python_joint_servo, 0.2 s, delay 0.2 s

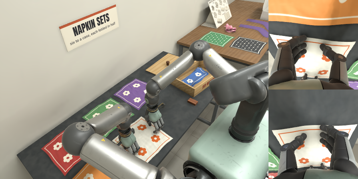R joints 110 20 -123 105 -61 12 -9, 498 -102 22, -1 -1 -100, -100 -1 1, 38, tips 0 -28 145, 23 27 147, 0 27 147, -23 27 147. L joints 109 22 -123 107 -61 11 -7, 492 105 21, -1 -1 -100, 100 2 -1, 38, tips 0 29 145, 23 -27 147, 0 -27 147, -23 -27 146. Torso joints 652. Base. Camera -4 435 934, 59 -49 -64, -69 -72 -9
right.servo_j([1.916, 0.355, -2.149, 1.834, -1.062, 0.207, -0.150])
right.gripper.move(0.038)
right.move_thumb(0.000, -0.028, 0.145)
right.move_index(0.023, 0.027, 0.147)
right.move_middle(0.000, 0.027, 0.147)
right.move_ring(-0.023, 0.027, 0.147)
left.servo_j([1.908, 0.385, -2.138, 1.865, -1.061, 0.187, -0.118])
left.gripper.move(0.038)
left.move_thumb(0.000, 0.029, 0.145)
left.move_index(0.023, -0.027, 0.147)
left.move_middle(0.000, -0.027, 0.147)
left.move_ring(-0.023, -0.027, 0.146)
torso.move(0.652)
base.move(0.000, 0.000, 0.000)

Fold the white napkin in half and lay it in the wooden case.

right.servo_j([1.904, 0.352, -2.154, 1.827, -1.056, 0.197, -0.154])
right.gripper.move(0.036)
right.move_index(0.023, 0.025, 0.147)
right.move_middle(0.000, 0.025, 0.147)
right.move_ring(-0.023, 0.025, 0.147)
left.servo_j([1.900, 0.384, -2.142, 1.859, -1.056, 0.180, -0.122])
left.gripper.move(0.035)
left.move_thumb(0.000, 0.027, 0.145)
left.move_index(0.023, -0.025, 0.147)
left.move_middle(0.000, -0.025, 0.147)
